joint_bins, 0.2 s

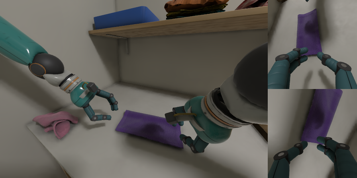R joints 77 39 -84 116 42 -70 71, 432 -3 850, 44 23 -87, 73 46 50, 23, tips 0 -21 145, 12 19 146, -12 19 147. L joints 91 85 -124 121 73 -2 53, 403 242 852, 37 -54 -75, -90 -3 -43, 23, tips 0 21 145, 12 -19 146, -12 -19 146. Torso joints 484. Base. Head 26 24. Camera 191 40 1074, 82 40 -41, 43 -90 0

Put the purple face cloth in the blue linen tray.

136 127 126 126 138 130 123 46 128 128 128 128 128 128 128 128 128 173 113 71 122 75 157 194 47 128 128 128 128 128 128 128 128 128 128 128 128 128 128 128
